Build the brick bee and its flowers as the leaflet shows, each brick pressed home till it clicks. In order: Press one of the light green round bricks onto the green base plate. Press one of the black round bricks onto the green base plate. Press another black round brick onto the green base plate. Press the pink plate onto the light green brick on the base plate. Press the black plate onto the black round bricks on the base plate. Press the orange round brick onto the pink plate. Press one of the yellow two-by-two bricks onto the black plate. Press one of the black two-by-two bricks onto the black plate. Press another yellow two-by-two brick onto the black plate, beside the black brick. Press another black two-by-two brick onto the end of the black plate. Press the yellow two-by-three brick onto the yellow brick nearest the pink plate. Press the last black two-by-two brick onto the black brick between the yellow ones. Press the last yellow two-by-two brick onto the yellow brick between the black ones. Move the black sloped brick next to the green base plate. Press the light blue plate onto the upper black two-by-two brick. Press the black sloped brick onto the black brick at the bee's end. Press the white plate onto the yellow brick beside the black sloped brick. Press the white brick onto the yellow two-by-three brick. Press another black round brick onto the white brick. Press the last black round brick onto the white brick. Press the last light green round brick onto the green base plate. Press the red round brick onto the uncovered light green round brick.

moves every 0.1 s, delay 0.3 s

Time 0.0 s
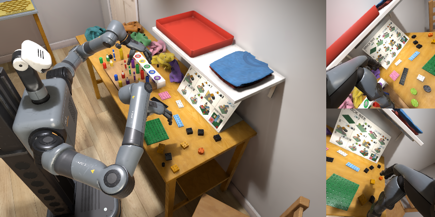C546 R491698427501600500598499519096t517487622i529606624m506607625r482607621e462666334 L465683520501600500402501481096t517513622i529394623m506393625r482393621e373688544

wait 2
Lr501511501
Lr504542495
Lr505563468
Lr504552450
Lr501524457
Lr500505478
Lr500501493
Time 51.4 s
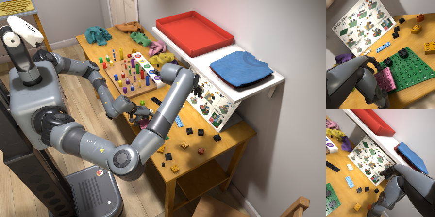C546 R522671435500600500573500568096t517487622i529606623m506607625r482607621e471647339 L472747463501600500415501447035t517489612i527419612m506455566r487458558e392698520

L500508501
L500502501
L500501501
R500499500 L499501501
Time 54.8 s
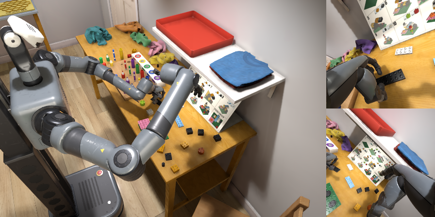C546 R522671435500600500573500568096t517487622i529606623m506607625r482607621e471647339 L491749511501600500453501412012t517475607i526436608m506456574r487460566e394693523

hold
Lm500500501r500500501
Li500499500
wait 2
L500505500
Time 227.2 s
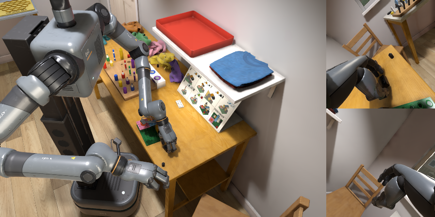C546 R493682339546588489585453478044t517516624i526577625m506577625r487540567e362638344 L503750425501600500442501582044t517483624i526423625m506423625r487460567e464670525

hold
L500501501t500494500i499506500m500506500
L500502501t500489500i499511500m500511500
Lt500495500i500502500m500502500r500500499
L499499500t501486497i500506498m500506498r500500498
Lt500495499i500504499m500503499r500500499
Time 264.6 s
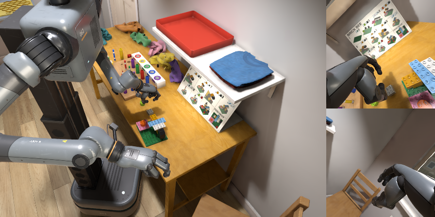C546 R493662340546588489585453478044t517516624i526577625m506577625r487540567e362619344 L480723485500600500415500447013t517474607i526433609m506456575r487460567e401659536

hold
hold
hold
hold
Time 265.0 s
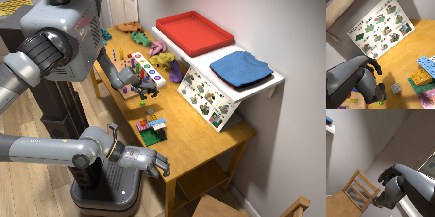C546 R493662340546588489585453478044t517516624i526577625m506577625r487540567e362619344 L478723489500600500415500447013t517474607i526433609m506456575r487460567e398655541

Lt500503504i500496506m500500504
Lt499513512i501484514m500498520
Lt499526516i502470515m500477542
Lt500532510i503470508m500445543
Lt501526503i502478500m500446528
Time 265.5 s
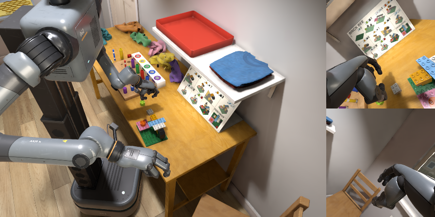C546 R493662340546588489585453478044t517516624i526577625m506577625r487540567e362619344 L478723489500600500415500447016t517476610i526431613m506456577r487460567e398655541

Lm500460508
Lt500506499m500482500
hold
hold
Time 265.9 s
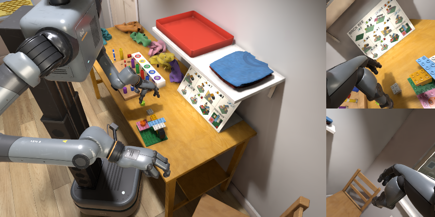C546 R493662340546588489585453478044t517516624i526577625m506577625r487540567e362619344 L478723489500600500415500447093t517510623i529396624m506405625r487460567e398655541

hold
R500505500e500504500 L500505500e503503503
R500512500e500512500 L500513500e503511503
R500520500e500520500 L500520501e501518501
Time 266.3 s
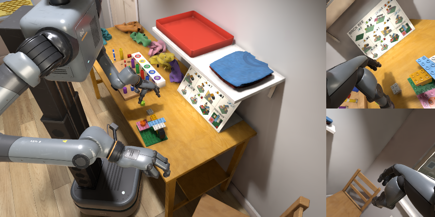C546 R493662340546588489585453478044t517516624i526577625m506577625r487540567e362619344 L478723489500600500415500447096t517513622i529394623m506393625r487460567e398655541

R500525500e500523501 L500525500e500521500
R500524500e500523501 L500524500e500521500
R500521500e500521500 L500521500e499520500
R500519500e500519499 L500519500e499520500
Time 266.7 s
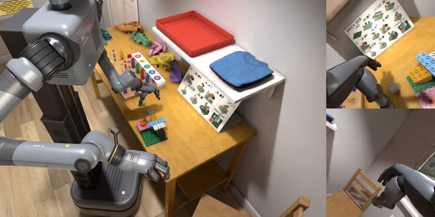C546 R493670340546588489586453478044t517516624i526577625m506577625r487540567e362626344 L478731489500600500415500447096t517513622i529394623m506393625r487460567e399662542

R500520500e500520500 L500520500e500520500
R500518500e500519500 L500518500e500520501
R500511500e500515499 L500511500e499517502
hold
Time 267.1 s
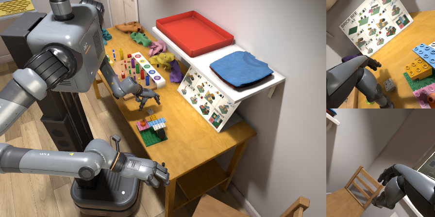C546 R493679339546588489585453478044t517516624i526577625m506577625r487540567e363635344 L478741489500600500415500447096t517513622i529394623m506393625r487460567e399671542

hold
R500500501
hold
hold
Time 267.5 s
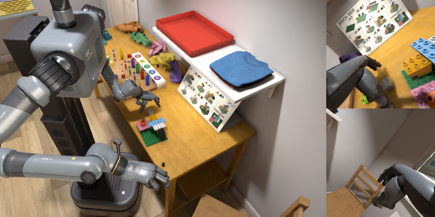C546 R493682339546588489585453478044t517516624i526577625m506577625r487540567e362639344 L478743489500600500415500447096t517513622i529394623m506393625r487460567e399676542

Lt500497501
L500501500500500499500t500488502i499506501m500506500
L500502500t500483502i499511502m500511500
L500502500t500485501i499511501m500512500
Lt500490500i499512500m500512500
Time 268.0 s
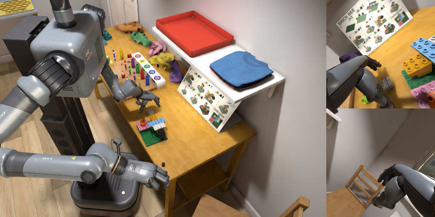C546 R493682340546588489585453478044t517516624i526577625m506577625r487540567e362639344 L479743489500600500415500447096t517509623i529396624m506394625r487460567e399675542

Lt500490500i499510500m500512500
Lt500493500i499510500m500512500
Lt500493500i499511500m500512500
Lt500497500i499509500m500505500
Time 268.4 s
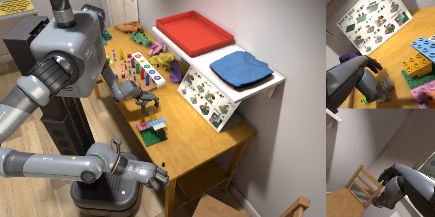C546 R493682340546588489585453478044t517516624i526577625m506577625r487540567e362639344 L479744489500600500415500447065t517492624i527411625m506410625r487460567e399675542

Li500504500m500505500
Lt500498500i500502500
Lt500501500i500502500m500501500
Lt500494499i500504499m500503499r500500499
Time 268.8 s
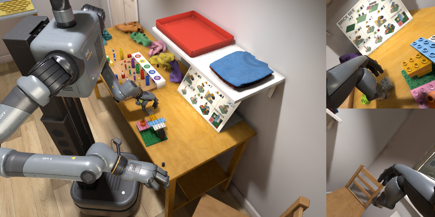C546 R493682340546588489585453478044t517516624i526577625m506577625r487540567e362639344 L479744489501600500415500447049t517486624i526422625m506420625r487460567e399675542

Lt500498500i500500499m500501500r500500501
Li500499500r500500501
Lt500501500
hold
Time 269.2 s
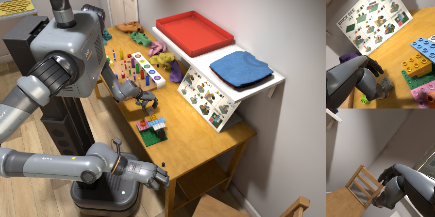C546 R493682340546588489585453478044t517516624i526577625m506577625r487540567e362639344 L479744489501600500415500447042t517483624i526424624m506423624r487460567e399675542

Lr500500499
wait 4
L500507499501500500500
L501513499
L501514499500499499500
L500512500
L500508500500500500500
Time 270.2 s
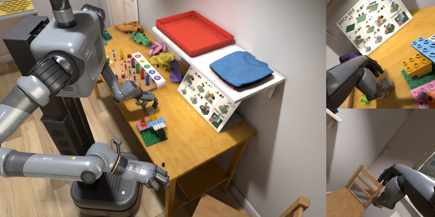C546 R493682340546588489585453478044t517516624i526577625m506577625r487540567e362639344 L479746489500600501415501447044t517484624i526423625m506423625r487460566e399676541

hold
hold
hold
hold
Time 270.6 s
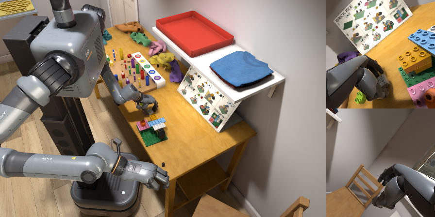C546 R493682340546588489585453478044t517516624i526577625m506577625r487540567e362639344 L479750489501600501415501447044t517484624i526423625m506423625r487460566e399677540

L500501501t500494500i499506500m500506500
Lt500489500i499512500m500511500
Lt500495499i500502499m500502499
L499499500t501486497i500506498m500506498r500500498
Lt500496499i500505499m500504499r500501500
L500500500t501486497i499511499m500510498r500500498
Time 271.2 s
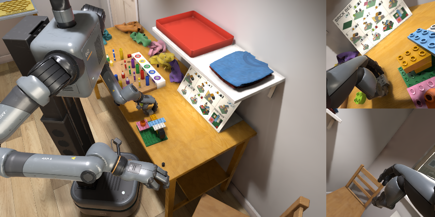C546 R493682340546588489585453478044t517516624i526577625m506577625r487540567e362639344 L479750489501600501415501447030t517477624i526430625m506430625r487460566e400677540

Lt502476493i499516497m500514496r500500497
L500498500t503472491i499515496m500514495
L500490499t503471490i499515495r500500497
L501480499500501500500t503473491i499514496r500500497
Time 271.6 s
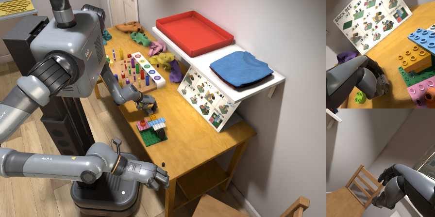C546 R493682340546588489585453478044t517516624i526577625m506577625r487540567e362639344 L479750489501600501415501447026t517475623i525433625m506433624r487460564e399677540

L502470495500503500500t503475492i499513496m500512496e500497506
L502463489500505500500t503477493m500511496r500500497e503499504
L505464479500506501500t503479494i499511497m500510497e507505496
L508471470500506501500t502481495i499510497m500509497r500499498e513511486
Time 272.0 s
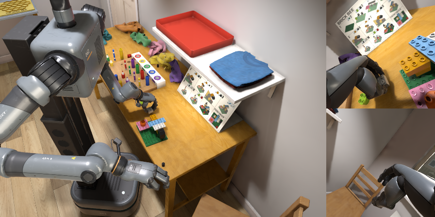C546 R493682340546588489585453478044t517516624i526577625m506577625r487540567e362639344 L479744488501600501415501448026t516475623i525433625m506433624r487460561e399676540

L509481464500506501500t502483496i499509498e517514480
L509492464500506500500t502484496m500508497r500499499e518514478
L507498470499504500500t502484496r500499499e514511481
L505500479499502500500i499508498m500507498r500499499
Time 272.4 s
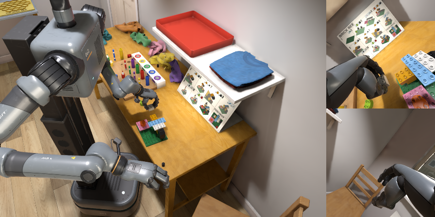C546 R493682340546588489585453478044t517516624i526577625m506577625r487540567e362639344 L481730478501600500411501455026t517475623i525433625m506432625r487459558e402678539

L503501490r500499499
L501501497t502483496i499509498
hold
hold
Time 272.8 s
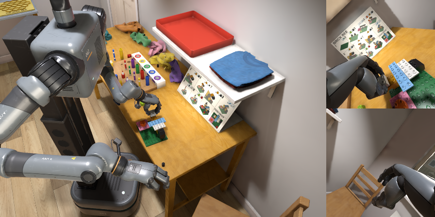C546 R493682340546588489585453478044t517516624i526577625m506577625r487540567e362639344 L484729467500600500408500460026t517475623i525432625m506432625r487458557e409683530

L500500500
Lt502485496m500508497
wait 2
L502502499
L504504499501500500500t502483496
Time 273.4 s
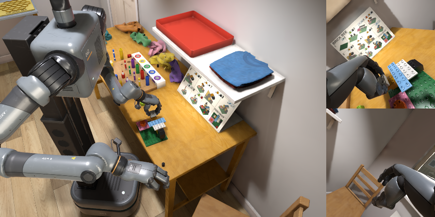C546 R493682340546588489585453478044t517516624i526577625m506577625r487540567e362639344 L484729466500600500408500460026t517475623i525432625m506432625r486458557e408683530

L503505499
L501506500
hold
L500502501
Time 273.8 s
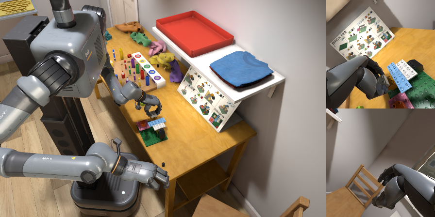C546 R493682340546588489585453478044t517516624i526577625m506577625r487540567e362639344 L485730466500600500408500460026t517475623i525433625m506433624r486458557e409683529

hold
hold
hold
L500501501
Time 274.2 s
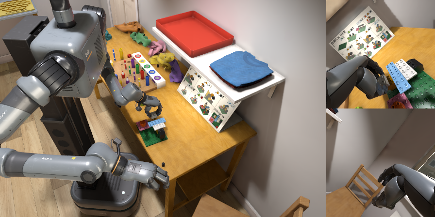C546 R493682340546588489585453478044t517516624i526577625m506577625r487540567e362639344 L485732466500600501408501460026t517476623i525433625m506433624r486458557e409683529

R500500500 L500501502500500499500
L499501501
L498501499
L499501498
L501500498
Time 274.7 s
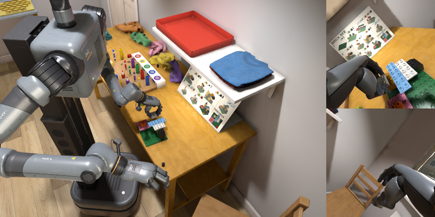C546 R493682339546588489585453478044t517516624i526577625m506577625r487540567e362639344 L485732467501600501408502460026t517476623i525433625m506433624r486458557e409683530

L502500499
L503501501
L501501502
L499503501
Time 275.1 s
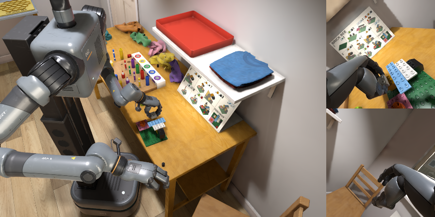C546 R493682340546588489585453478044t517516624i526577625m506577625r487540567e362639344 L485732466501600501408501460026t517476623i525433625m506433624r486458557e409683529

L499508499
L500512498
L500511499
Lt502482495i499510497
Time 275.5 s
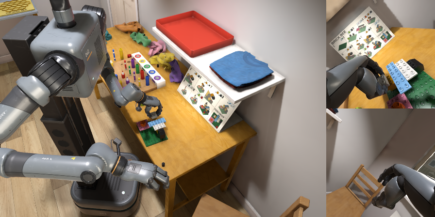C546 R493682340546588489585453478044t517516624i526577625m506577625r487540567e362639344 L486732466502600501408502460026t517475623i525433625m506433624r486458557e409683529

L499502501t503481495m500508498
L499498502
L499498502t503480495i499511497m500509497
L499498501
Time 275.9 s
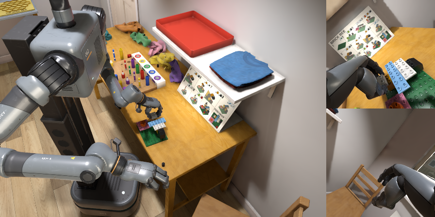C546 R493682340546588489585453478044t517516624i526577625m506577625r487540567e362639344 L486734466502600501408502460026t516475623i525433625m506433624r486458557e409683529

hold
Lt502481495
hold
hold
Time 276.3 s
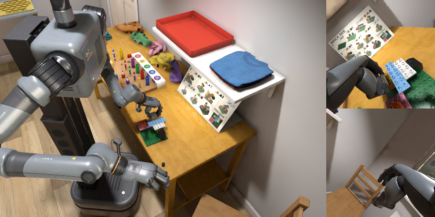C546 R493682340546588489585453478044t517516624i526577625m506577625r487540567e362639344 L485734466501600501408501460026t517475623i525433625m506433624r486458557e409683529

Lt502482495i499510497m500508497
L500501500
L501507498t502483496m500507498
L501512497t502482495
L500512498t502481495m500507498
L500508499t503479494i499511497m500509497
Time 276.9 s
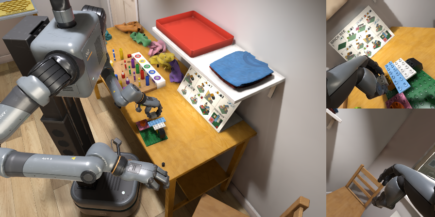C546 R493682340546588489585453478044t517516624i526577625m506577625r487540567e362639344 L485734466501600501408501460026t517475623i525433625m506433624r486458557e409683529

L499500501t503477494i499512497e502499503
L499496502t503476493m500510497
L499496502i499513497
Lt503478494
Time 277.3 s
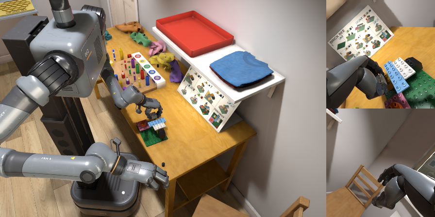C546 R493682340546588489585453478044t517516624i526577625m506577625r487540567e362639344 L486735466502600501408502460026t516475623i525433624m506433624r486458557e409684528

Lt503479494i499512497m500509497
Lt503481495i499511497m500508497
Lt502484496i499509497m500507498
Lt501489498i500506499m500504499
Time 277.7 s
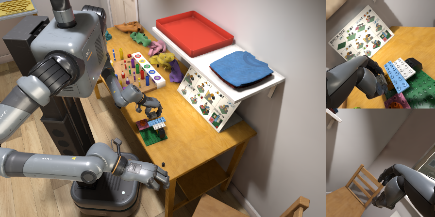C546 R493682340546588489585453478044t517516624i526577625m506577625r487540567e362639344 L485734466501600501408502460026t517475623i525433625m506433624r486458557e409683530

L500499500t500497500i500501500m500501500
Lt500501500i500499500m500499500
Li500499500m500499500
Lt500501500i500498500m500498500
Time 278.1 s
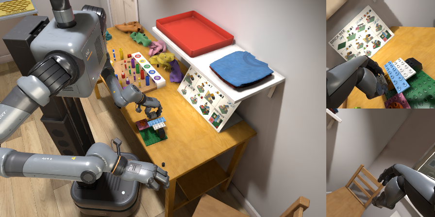C546 R493682340546588489585453478044t517516624i526577625m506577625r487540567e362639344 L485734466501600501408501460027t517476624i525432625m506433625r486458557e409683530

Lt500502500i500498500m500498500
Lt500506500i501493500m500494500r500501502
Lt500507500i501493500m500493500r500501505
L500500500t500504500r500501505
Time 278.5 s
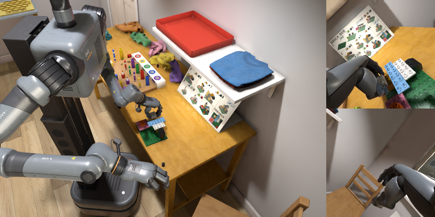C546 R493682340546588489585453478044t517516624i526577625m506577625r487540567e362639344 L485734466501600501408501460032t517479624i526430625m506430625r486458557e409683530

Lr500501506
Lr500501505
Lr500501504
hold
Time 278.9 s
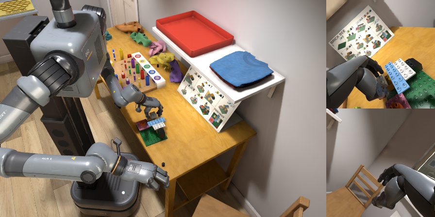C546 R493682340546588489585453478044t517516624i526577625m506577625r487540567e362639344 L485734466501600501408501460044t517484624i526423625m506424625r487459561e409683530

Lr500500501
Lr500500501
hold
L500498500
L500494500
L500489500
L500484500
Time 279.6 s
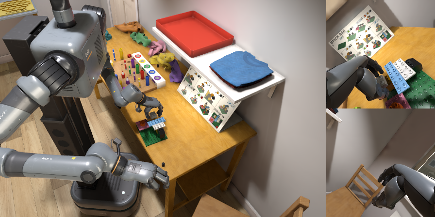C546 R493682340546588489585453478044t517516624i526577625m506577625r487540567e362639344 L485734466501600501408501460044t517484624i526423625m506423625r487460567e409683529

L501482501
L503486503501500499500
L506492505501500497500
L509497506502500495500
